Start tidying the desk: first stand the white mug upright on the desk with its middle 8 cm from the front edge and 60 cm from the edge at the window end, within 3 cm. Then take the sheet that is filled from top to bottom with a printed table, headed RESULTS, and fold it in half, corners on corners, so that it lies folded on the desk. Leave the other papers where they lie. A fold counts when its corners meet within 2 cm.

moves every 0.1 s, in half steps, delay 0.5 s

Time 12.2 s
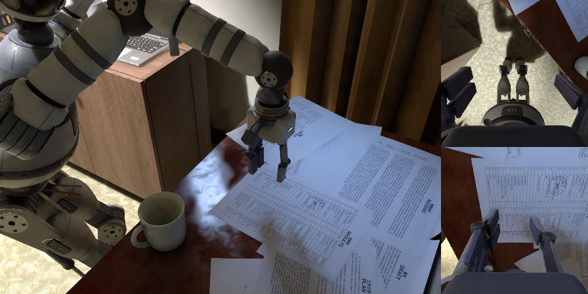C540 R520649405500600500580500439050e460566421 L468599461500600500521500402120e434557517

R500512500
hold
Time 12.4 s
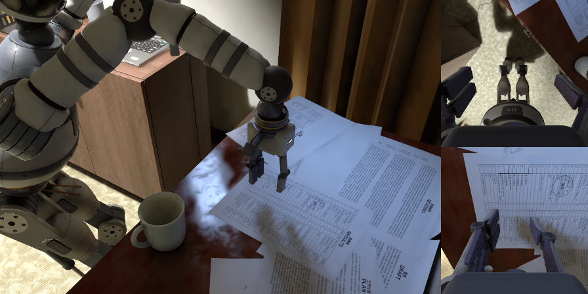C540 R520656404500600500580500440050e462568420 L468599461500600500521500402120e434557517

hold
hold
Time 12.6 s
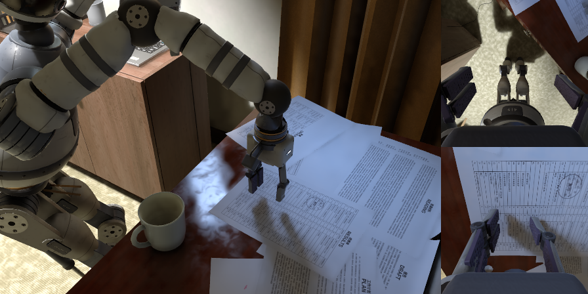C540 R520661403500600500580500440050e464570420 L468599461500600500521500402120e434557517

R500502500
R500506500
